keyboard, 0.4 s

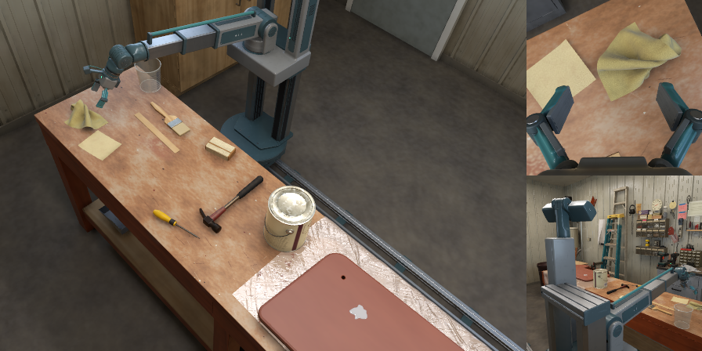R -574 1363 1452, -52 82 -22, -39 0 92, 96. Base. Camera 2383, 7 78 62, 100 -9 0

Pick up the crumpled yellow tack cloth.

> a6 f1 w2
